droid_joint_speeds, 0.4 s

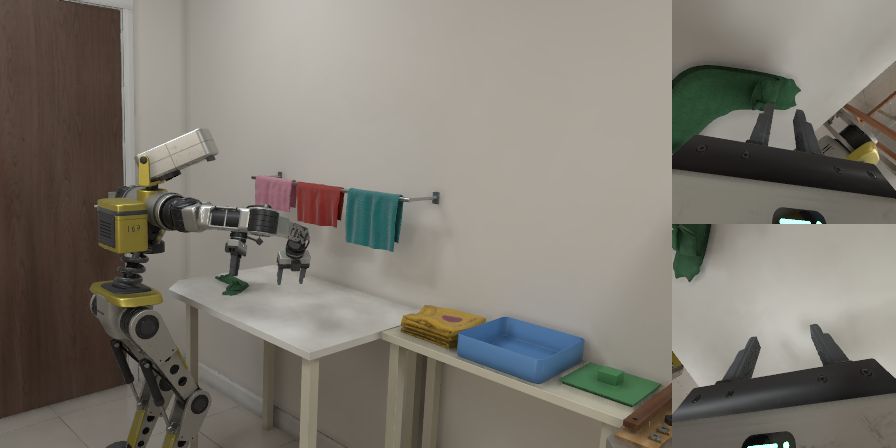R joints 102 74 -117 107 105 -54 -41, 428 -292 95, 17 39 -91, 91 -42 0, 71. L joints 72 18 -82 93 93 -86 19, 367 -19 79, -30 -22 -93, -75 -56 37, 29. Torso joints 398. Base. Camera -915 -1939 649, 68 72 -16, 73 -68 4

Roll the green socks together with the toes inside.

[0.00, 0.00, 0.00, 0.00, 0.00, 0.00, 0.00, 0.36, 0.09, -0.30, -0.34, 0.31, -0.59, -0.04, 0.69, 0.74, 0.000, 0.000, 0.000, 0.000]
